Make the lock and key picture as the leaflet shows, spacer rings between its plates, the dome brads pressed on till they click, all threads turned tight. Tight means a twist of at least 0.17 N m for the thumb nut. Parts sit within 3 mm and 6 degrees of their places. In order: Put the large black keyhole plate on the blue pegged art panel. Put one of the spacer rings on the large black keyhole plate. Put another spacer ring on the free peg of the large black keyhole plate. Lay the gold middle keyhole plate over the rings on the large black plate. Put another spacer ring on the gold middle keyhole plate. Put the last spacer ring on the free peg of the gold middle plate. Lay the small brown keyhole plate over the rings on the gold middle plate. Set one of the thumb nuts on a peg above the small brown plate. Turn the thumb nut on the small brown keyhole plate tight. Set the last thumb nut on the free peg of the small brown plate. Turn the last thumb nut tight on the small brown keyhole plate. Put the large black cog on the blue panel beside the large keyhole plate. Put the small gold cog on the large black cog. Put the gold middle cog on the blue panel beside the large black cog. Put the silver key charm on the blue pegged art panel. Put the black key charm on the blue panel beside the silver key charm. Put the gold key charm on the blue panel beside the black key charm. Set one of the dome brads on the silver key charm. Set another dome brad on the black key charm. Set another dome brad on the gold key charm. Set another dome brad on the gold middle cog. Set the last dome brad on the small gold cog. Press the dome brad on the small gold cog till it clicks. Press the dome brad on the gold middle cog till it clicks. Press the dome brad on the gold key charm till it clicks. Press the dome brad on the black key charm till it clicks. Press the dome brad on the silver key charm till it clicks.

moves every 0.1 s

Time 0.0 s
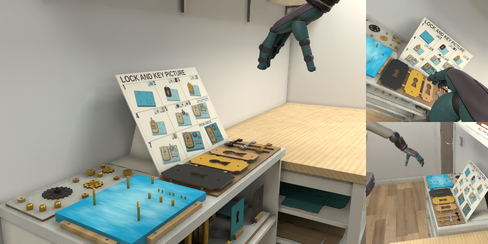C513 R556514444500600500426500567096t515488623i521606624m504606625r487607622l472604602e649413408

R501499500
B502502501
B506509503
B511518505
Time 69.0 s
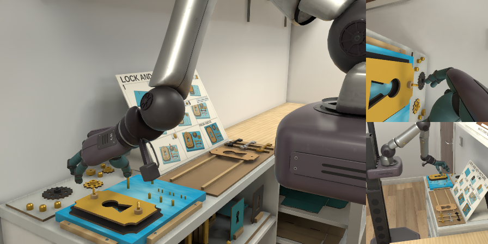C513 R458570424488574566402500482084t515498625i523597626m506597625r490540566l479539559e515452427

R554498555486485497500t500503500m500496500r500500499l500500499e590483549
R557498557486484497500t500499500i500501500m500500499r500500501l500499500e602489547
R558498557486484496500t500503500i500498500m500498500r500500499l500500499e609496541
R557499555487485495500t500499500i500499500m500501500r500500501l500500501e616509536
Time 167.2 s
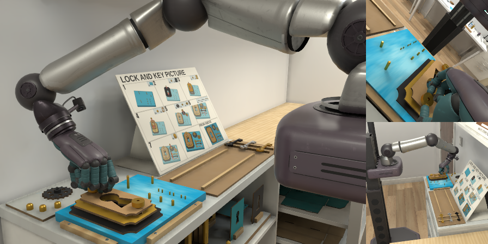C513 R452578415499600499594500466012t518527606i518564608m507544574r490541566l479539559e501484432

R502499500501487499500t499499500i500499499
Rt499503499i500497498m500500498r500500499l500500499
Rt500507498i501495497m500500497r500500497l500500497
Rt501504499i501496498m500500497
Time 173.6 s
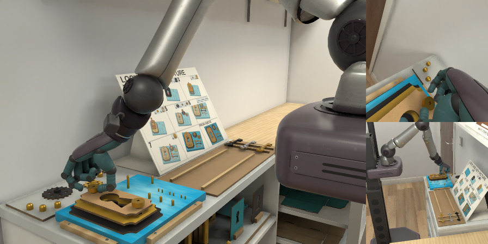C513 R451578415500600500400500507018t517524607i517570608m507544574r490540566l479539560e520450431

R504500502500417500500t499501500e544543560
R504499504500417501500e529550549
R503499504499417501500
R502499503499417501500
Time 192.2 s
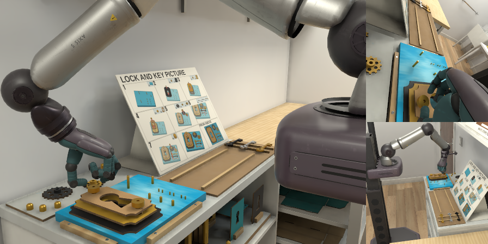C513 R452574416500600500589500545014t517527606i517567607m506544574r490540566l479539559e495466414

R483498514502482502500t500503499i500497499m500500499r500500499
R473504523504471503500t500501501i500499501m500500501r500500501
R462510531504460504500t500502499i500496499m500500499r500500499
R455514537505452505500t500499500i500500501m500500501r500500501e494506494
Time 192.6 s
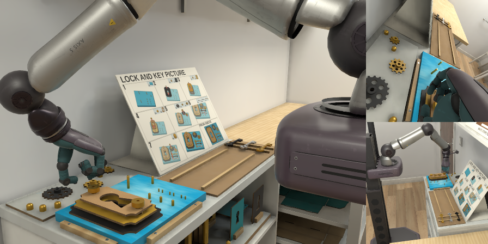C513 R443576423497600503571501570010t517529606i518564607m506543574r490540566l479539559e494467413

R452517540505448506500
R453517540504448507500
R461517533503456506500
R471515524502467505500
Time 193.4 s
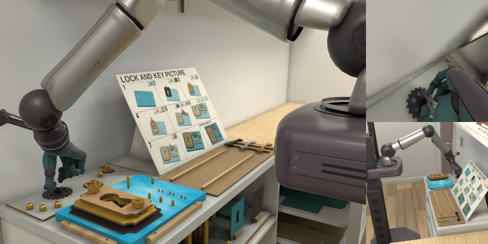C513 R426583437487599501515501599011t517528606i518565608m506543574r490540567l479539560e494470415

hold
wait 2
R501505501
R501510502
R501513502
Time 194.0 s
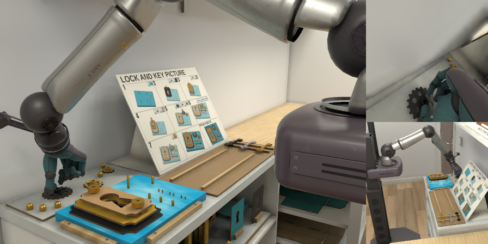C513 R426585437486599502515501599011t517528606i518565608m506543574r490540567l479539560e494471415

R501512501t501504501i501495500
R502509500
R502506500501500500500t500504500i500494499
Rt500503500i500494500
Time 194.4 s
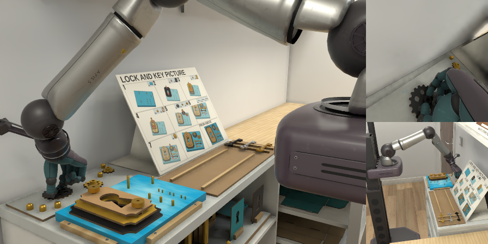C513 R426588437486599502515500599006t518531607i518561608m506543574r490540567l479539560e493474415

Rt500501500
Rt500499499i500499499m500500499r500500499
Rt500502498i501497498m500500497r500500497l500500498
Rt500503498i501497498
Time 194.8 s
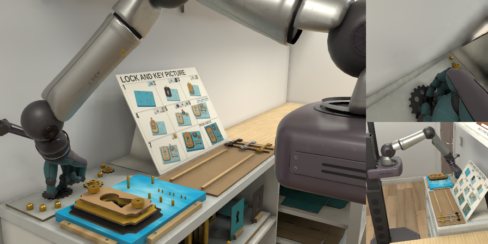C513 R426588438486599502515500599004t518532606i519559607m506543572r490540565l479540558e493474415

Rt500504498i501496498m500500497r500500497l500500497
R501499500t500504499i501495498m500500497r500500497
R501495500t500503499m500500497r500500497l501500498
R502488500m500500497r500500497l501501498
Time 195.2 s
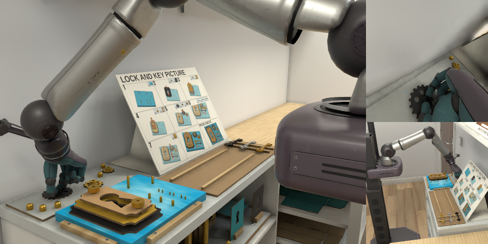C513 R426588438486599502515500599003t518533606i519559608m506544569r490540562l479540556e493474415

R505475500
R512465500500501500500m500500497r500500497l500500498
R526464500499503500500
R541469501499505500500m500500497r500501497l500500498
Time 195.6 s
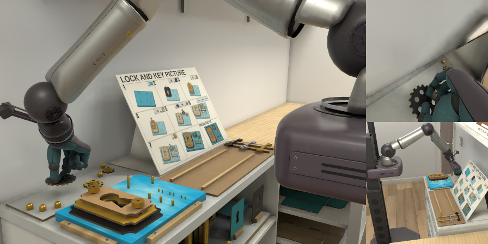C513 R428580437486599502515500599003t518533606i519559608m506544566r490540559l479540553e496466415

R559480501500507500500
R571489501500508500500
R579496500500509500500m500501498r499501499l500501499
R579498500500509500500
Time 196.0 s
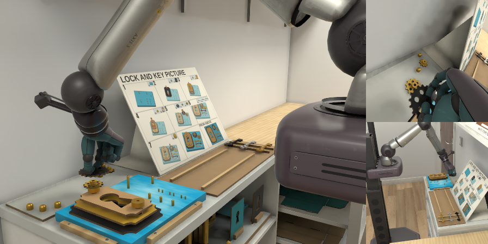C513 R451575438486599504524500597003t518533606i519559608m506544563r490541557l479541552e505454417

R569499500500508499500
R553499500500506499500m500501500r500502499l500501499
R533500500
hold
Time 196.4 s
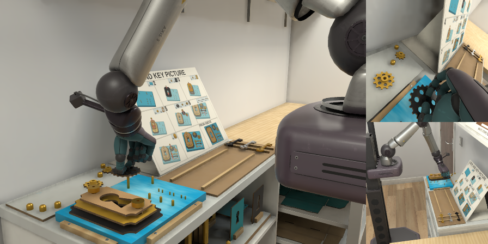C513 R466575438486599505530500595004t518533606i519559608m506545563r490543556l478542551e510448417

R508500500
hold
R502499500
hold
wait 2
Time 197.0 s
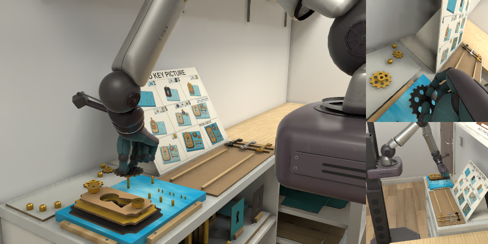C513 R468575438487599505530500595004t518533606i519559608m506545563r490543556l478542551e511447417

hold
R500500500
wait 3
R501501500500503500500
R500503500500505499500
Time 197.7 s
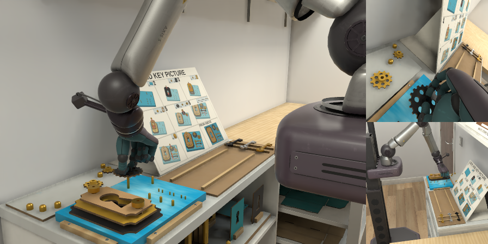C513 R467575438487599505531500595004t518533606i519559608m506545563r490543556l478542551e510448417

R500505500500507499500
R500505500501506499500
R500505500
R501505500
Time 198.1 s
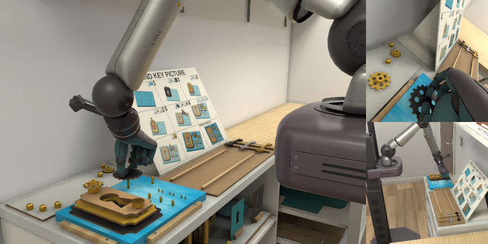C513 R467577438488599506537499593004t518533606i519559608m506545563r490543556l478542551e508450417

R501510501
R501515501
R501519500
R501520500i500496498
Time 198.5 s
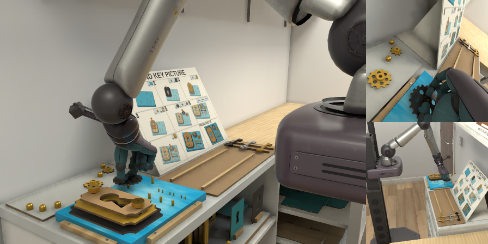C513 R467581438489599506537498593004t518533606i519559608m506545563r490543556l478542551e506453418

R501515500t500501500i500499500
R501509500t500499500i500501500
Rt500496501i500503500
Rt500496500i500503499
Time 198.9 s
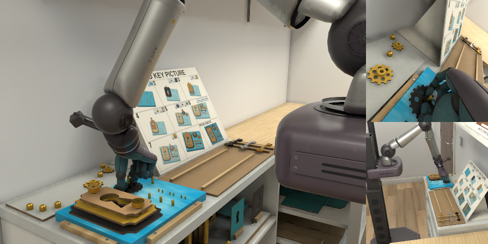C513 R467585438489599506537498593006t518531607i519561608m506545563r490543556l478542551e504456418

hold
hold
hold
hold
R501489500t500498500i500502501
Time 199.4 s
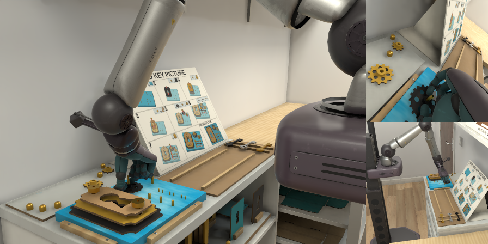C513 R467585438489599506537498593010t518529607i519563608m506545563r490543556l478542551e504456418

R501479500i500502500
R500472498t500499500i500503500m500499503r500498502l500499502
R498474497t499501500i499502500m500498507r500499504l500499503
R493483498499498500500t500501500i499501500m500498507r500497505l501498506
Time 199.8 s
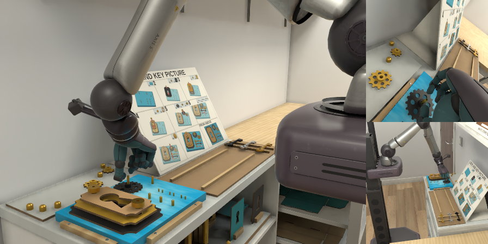C513 R466577437488599506537498593012t517528607i518566608m506544568r490542558l478541553e507451417

R487493505499494500500t500501500m500500507r500499506l501499503
R480502522499489500500m500500505
R476508540500483501500r500500504l500500502
R473511557500479501500r500500502
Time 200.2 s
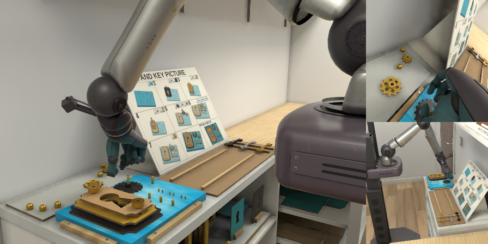C513 R460578444488599504526499597011t518528607i518566608m506543574r490540564l478540557e508452419

R473512567500476501500r500500502
R473512570500475501500l500500502
R474512569500475501500r500500501
R478510558500479501500
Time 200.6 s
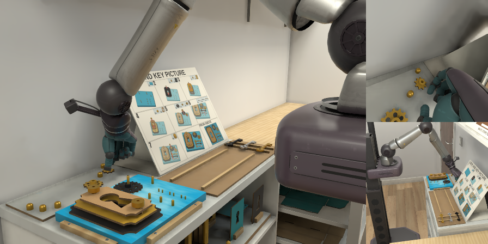C513 R452581462487599500503500600011t518528607i518566608m506543574r490540566l478540559e511458428

R484508545500484501500l501499501
R490504528500490501500
hold
hold
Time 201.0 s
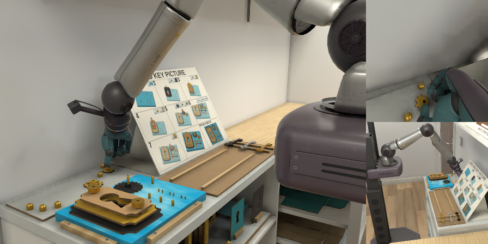C513 R448583474487599498489500599011t518528607i518566608m506543574r490540566l479539560e512462433

hold
hold
hold
R502504500
R502509500
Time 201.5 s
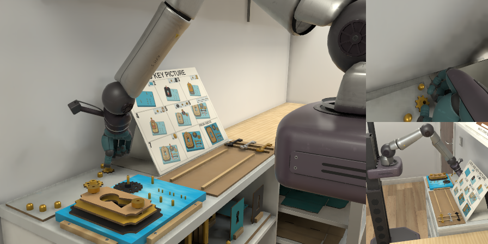C513 R447584474487599498489500599011t518528607i518566608m506543574r490540566l479539560e512463433

R502513500
R502513501t500505500i501495500
R502509500
R501506500i500495500
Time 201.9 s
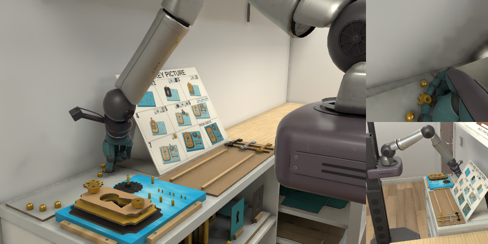C513 R448588474487599498489500599005t518532607i518562608m506543574r490540566l479539560e511466434

Ri500495500
R501501500t500498499i500499499
Rt500501498i500497498m500500498r500500498l500500498
Ri501497498m500500497r500500497
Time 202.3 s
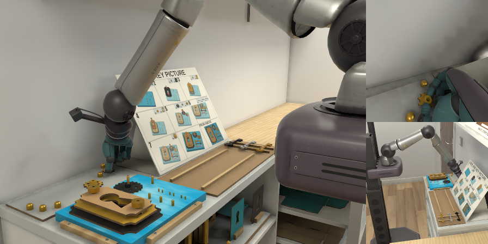C513 R448588474486599498489500599005t518532605i518560607m506543573r490540565l479539559e511466434

Rt501504499i501496499m500500497l501500497
Rm500500497r500500497
R501499500t500503499i500496499m500500497r500500497l501501497
R501494499t500504499m500500497r500500497
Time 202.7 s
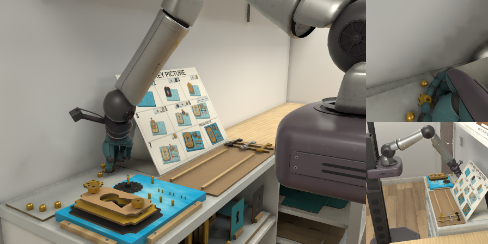C513 R448588474486599498489500599004t518533606i518560607m506543569r490540561l479540555e511466434

R500488499m500500497r500500497l500500498
R499476494500499501500i501495498m500500497r500500497l500500498
R498466487500498501500
R504464474500493500500m500500497r500501498l500501498
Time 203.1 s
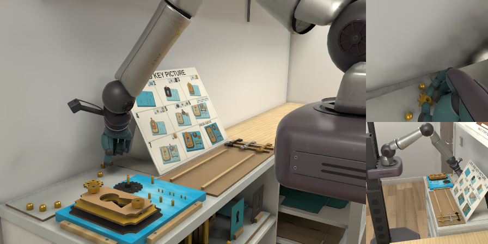C513 R447581472486599498488500599003t518533606i518559607m506543565r491540558l479540553e513462433

R511467463500487500500
R525478451500479500500
R536488442500473500500m500502499r499501499l500501499
R544496437500470500500e530473501
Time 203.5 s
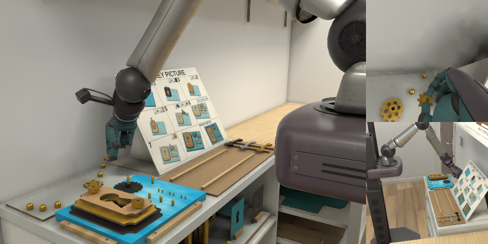C513 R454574457487599496466499594004t518533606i518559607m506544563r490541557l478541552e518450428

R546500437499469500500e534482510
R539501446499473500500r500502499e532490515
R530501458499479500500
R518500473499487500500
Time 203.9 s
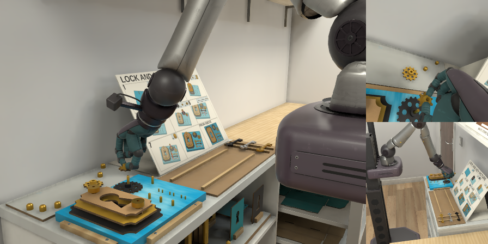C513 R466575441489599492442500581004t518533606i518559607m506545563r490543556l478542551e528445431

R510500486499493500500
hold
hold
hold
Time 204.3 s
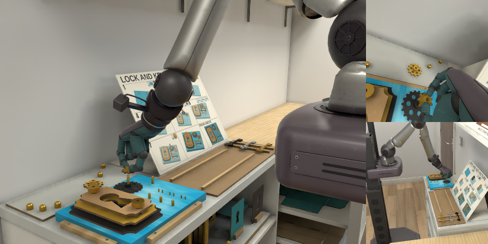C513 R467575439489599491438500579004t518533606i518559607m506545563r490543556l478542551e530445432

hold
R500501499501506500500
R499503498501512499500
R499505497502515498500
R499505497502514498500
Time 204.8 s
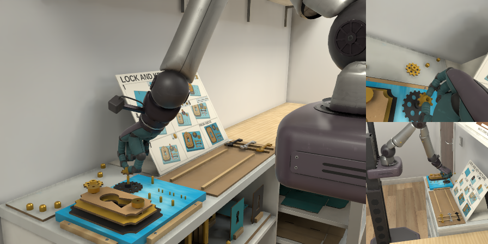C513 R467576438489599493446500584004t518533606i518559607m506545563r490543556l478542551e526445430

R500505498501510499500
R501505499
R502507500
R502510500
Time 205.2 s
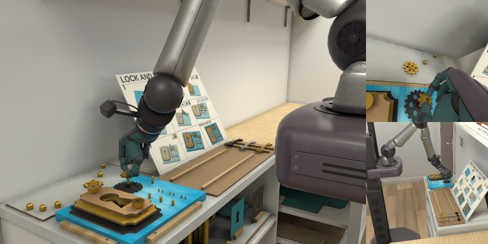C513 R467577438489599495453500588004t518533606i518559607m506545563r490543556l478542551e523446429

R501511500
R501511500t500503499i500496499
R501509500t500501500i500499500
Rt500499500i500501500
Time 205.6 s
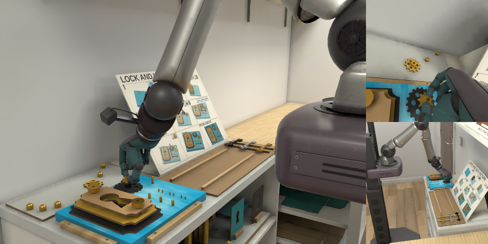C513 R467581438490599495453500588004t517533606i518559608m506545563r490543556l478542551e521450431

Rt500497500i500503499
R501501499t500496500i500503499
hold
Rt500499500i500502500m500499503r500498502l500499501
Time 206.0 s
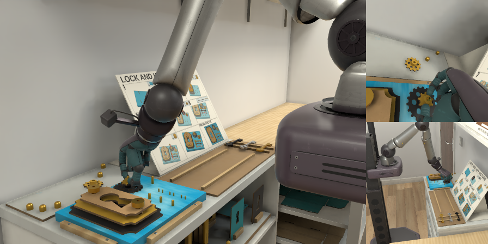C513 R467582438490599495453500588010t517529606i518563607m506545563r490543556l478542551e521450431

Rt500501500m500498507r500499504l501497503
Rt500501500m500499506
R501498500t500499500i499502500r500500503l501499502
R501490500l500500501
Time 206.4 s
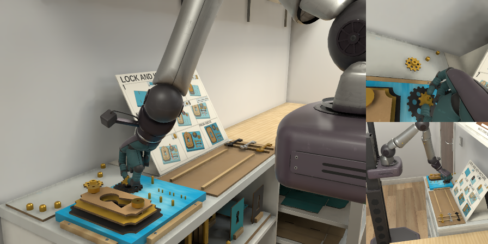C513 R467582438490599495453500588010t517530606i518564607m506544569r490542560l479539554e521450431

R500483501m500500501r500499503l500500501
R494482503m500500503r500498503l500500502
R485486508500499500500m500500504r500499503
R469492516500497501500r500500502l500500502e494502496
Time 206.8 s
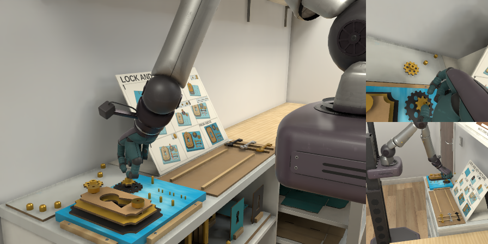C513 R465577439490599495453500588011t517528606i517566607m506544572r490540563l479539556e522446428

R454497524499496501500m500500502r500500502e487510499
R446503528499496502500r500500502l500500502
R446509528499496502500
R459516521l501500502
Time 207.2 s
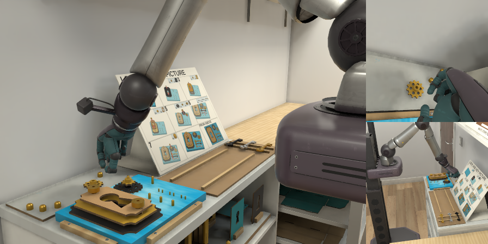C513 R450578447489599493449500586011t517528606i517566607m506544574r490540566l478539558e517451428

R474520514500498501500
R487517507
hold
hold
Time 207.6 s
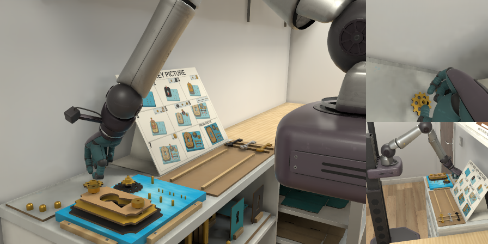C513 R443583450488599493448500585012t517528606i517566607m506544574r490540566l479539559e512457429

hold
hold
hold
R502504501
R502509501
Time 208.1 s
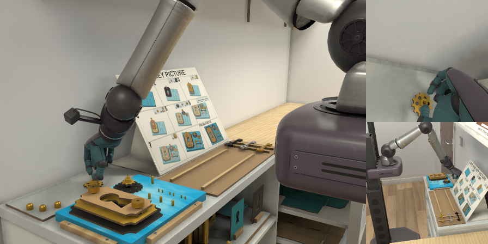C513 R443584450488599493448500585012t517528606i517566607m506544574r490540566l479539559e512458429

R502512501
R501512501t500505500i500496500
R501509500
R501506500i500495500
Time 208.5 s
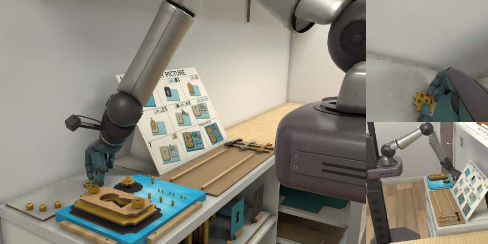C513 R443587450488599493448500585008t517531606i518564607m506544574r490540566l479539559e511461431

Ri500495500
Rt500501500i501495500
Ri500501500
Rt500500499i500499499
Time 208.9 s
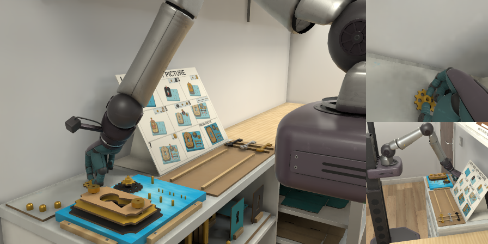C513 R443588451488599493448500585004t517533606i518561608m507544574r490540566l479539559e511461431

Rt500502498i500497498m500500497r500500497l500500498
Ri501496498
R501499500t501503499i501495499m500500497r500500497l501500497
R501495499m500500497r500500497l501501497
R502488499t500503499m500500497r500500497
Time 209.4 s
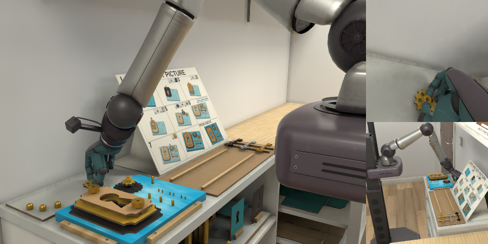C513 R443588451488599493448500585003t518533606i519559608m507544570r490540562l479539556e511461431

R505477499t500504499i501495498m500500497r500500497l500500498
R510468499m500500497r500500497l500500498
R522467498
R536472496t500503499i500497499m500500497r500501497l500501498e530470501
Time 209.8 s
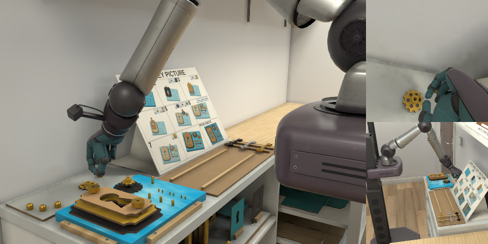C513 R445580450488599493448500585000t518537605i519555606m507544566r491540559l479539553e514454429

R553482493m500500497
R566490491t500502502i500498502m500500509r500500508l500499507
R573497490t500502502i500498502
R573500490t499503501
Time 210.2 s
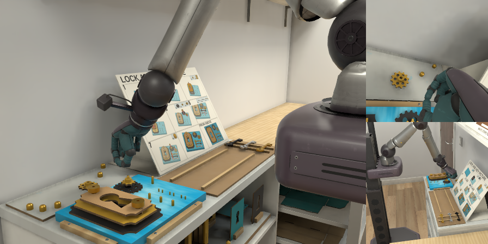C513 R464576448488599493448500586000t518539606i519553607m507543572r491540564l479539558e527447432

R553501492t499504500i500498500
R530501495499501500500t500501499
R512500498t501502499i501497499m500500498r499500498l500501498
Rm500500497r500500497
